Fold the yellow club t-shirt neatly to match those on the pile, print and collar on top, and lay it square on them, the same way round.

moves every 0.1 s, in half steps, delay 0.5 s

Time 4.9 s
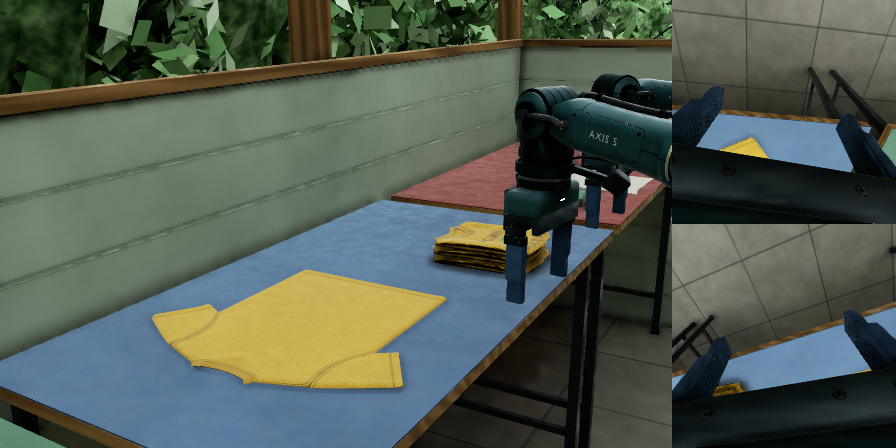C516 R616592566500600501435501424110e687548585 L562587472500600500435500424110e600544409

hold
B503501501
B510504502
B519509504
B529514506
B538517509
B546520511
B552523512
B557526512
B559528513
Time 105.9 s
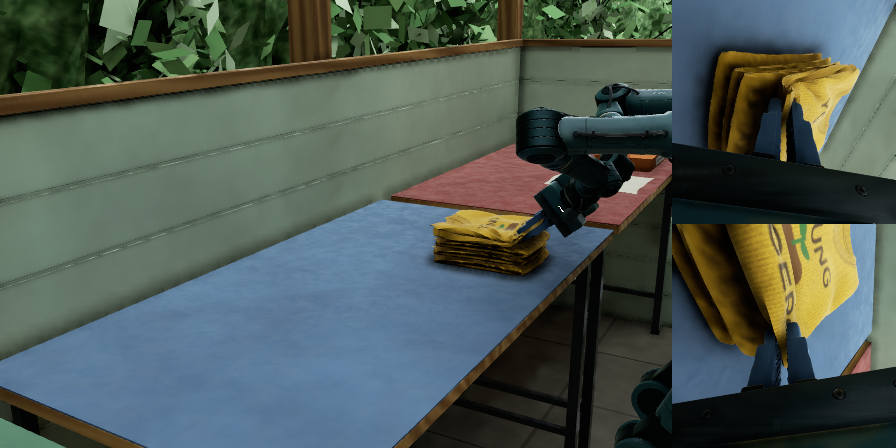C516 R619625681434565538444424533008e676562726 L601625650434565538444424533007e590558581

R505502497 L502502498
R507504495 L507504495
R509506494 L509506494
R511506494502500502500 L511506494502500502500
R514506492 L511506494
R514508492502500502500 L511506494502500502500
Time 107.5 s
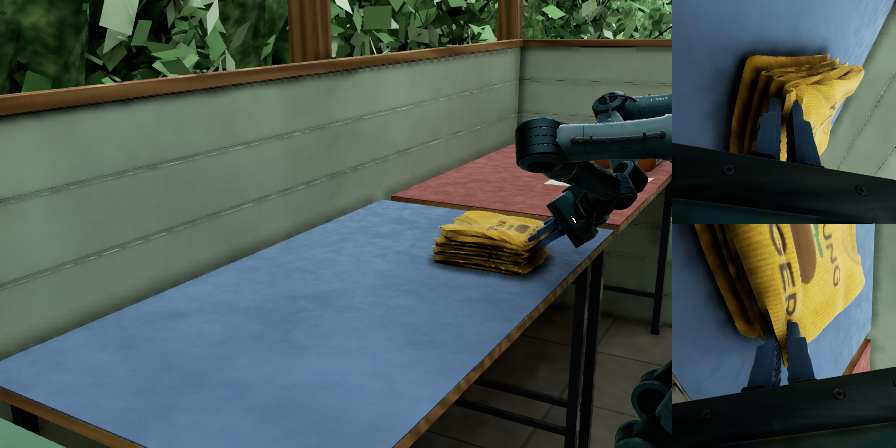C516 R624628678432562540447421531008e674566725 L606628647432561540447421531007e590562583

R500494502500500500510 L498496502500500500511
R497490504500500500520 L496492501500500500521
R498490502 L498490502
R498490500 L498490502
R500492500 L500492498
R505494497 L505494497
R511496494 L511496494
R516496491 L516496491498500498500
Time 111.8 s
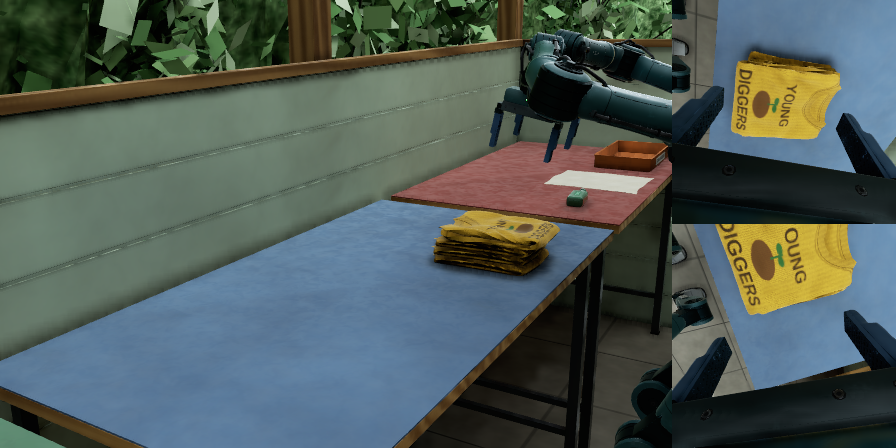C516 R617576678482598510416479550110e678535725 L595576642482598511416479550110e592536563

hold
hold
hold
hold
hold
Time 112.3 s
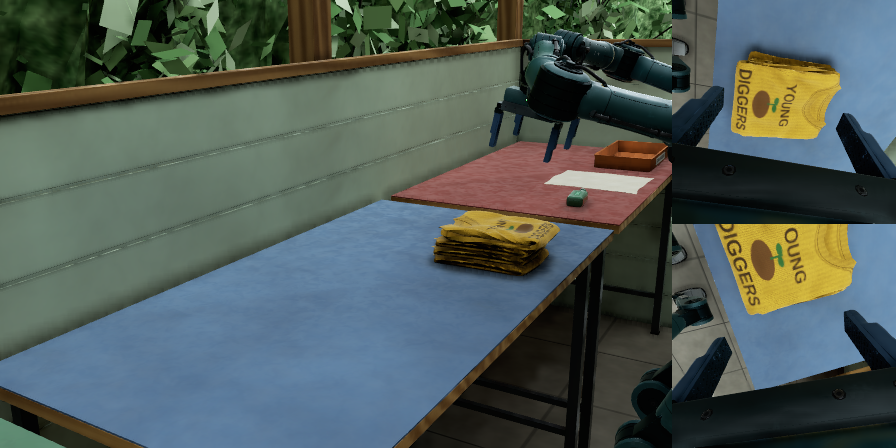C516 R617576678482598510416479550110e678535725 L595576642482598511416479550110e592536563

hold
hold
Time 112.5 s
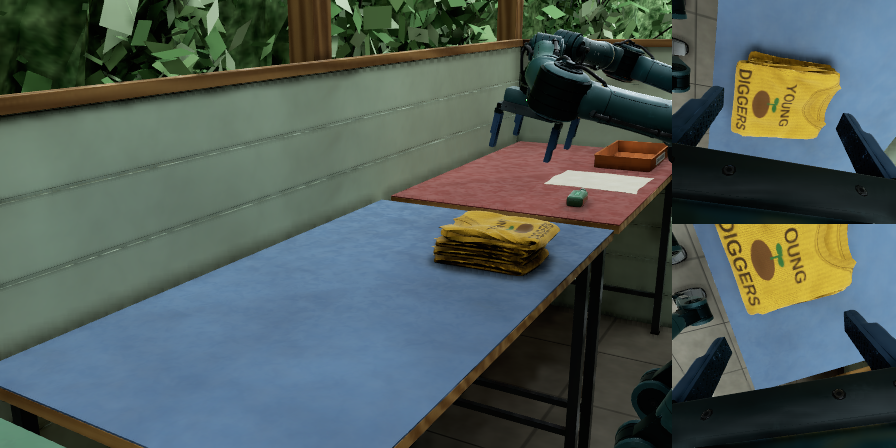C516 R617576678482598510416479550110e678535725 L595576642482598511416479550110e592536563

hold
hold
hold
hold
hold
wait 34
done
